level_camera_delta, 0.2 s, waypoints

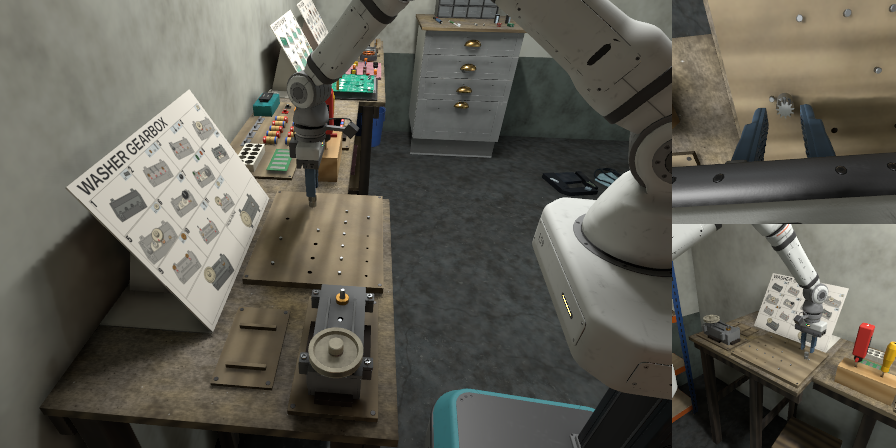R -50 467 823, 0 100 0, -9 0 -100, 31. Base. Camera 517, 1 57 82, 100 -1 0

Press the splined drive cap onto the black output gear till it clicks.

R501500499500500500500 B500500500
